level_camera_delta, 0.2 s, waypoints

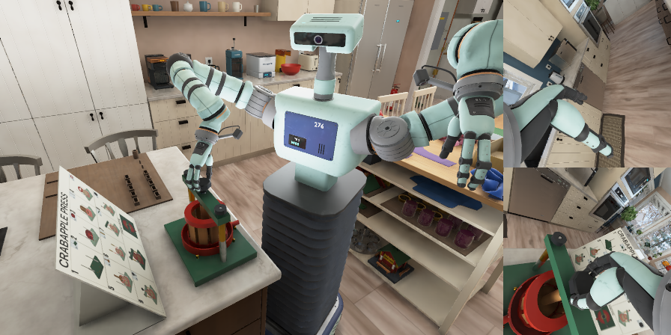R -134 413 644, 1 100 0, -44 1 -90, 42, tips 13 13 104, 18 67 105, 3 67 105. L 342 221 399, 0 100 0, 26 0 97, 81, tips 13 10 103, 18 -89 104, 3 -90 105. Base. Camera 644, 0 49 87, 100 -1 0

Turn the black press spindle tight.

R500500499500550500485t503537486i499473493m501486497 L500500500500500500500 B500500500
